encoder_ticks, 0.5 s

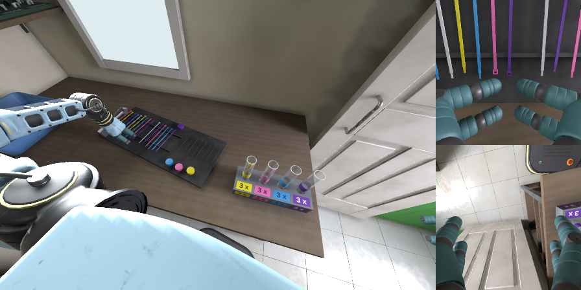R joints 24 125 -17 126 -58 80 110, 327 -384 251, 0 0 -100, 0 100 0, 112, tips 19 -66 131, 19 66 131, -19 66 131, -19 -66 131. L joints 71 108 -95 96 -84 59 -105, 312 594 40, 13 0 -99, -3 -100 0, 14, tips 19 15 109, 19 -15 110, -19 -15 109, -19 15 109. Torso joints 654. Base. Head 26 53. Camera 117 33 565, 53 26 -80, 44 -90 0
2320,3465,1849,3477,1383,2961,3303,112,19,-66,131,19,66,131,-19,66,131,-19,-66,131,2855,3275,970,3143,1088,2724,852,14,19,15,109,19,-15,110,-19,-15,109,-19,15,109,654,0,0,2048,2344,2656

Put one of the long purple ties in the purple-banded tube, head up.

2320,3464,1850,3477,1383,2961,3303,112,19,-66,131,19,66,131,-19,66,131,-19,-66,131,2848,3258,955,3130,1090,2703,841,14,19,15,109,19,-15,110,-19,-15,109,-19,14,109,654,0,0,2048,2344,2656
